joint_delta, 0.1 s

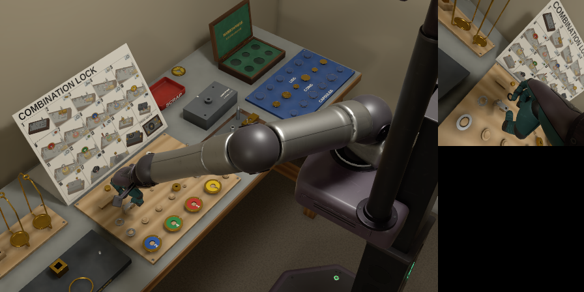R joints -71 73 -46 84 28 17 34, 551 325 49, 0 -12 -99, 100 -4 0, 13, tips 17 27 106, 17 67 108, 6 44 75, -10 40 66, -22 39 60. Torso joints 792. Base. Camera -231 985 1272, 41 -57 -71, -81 -59 0

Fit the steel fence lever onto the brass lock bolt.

R503503501496500500500501t500500500i500500500m500500499r500500500l500500500 B500500500
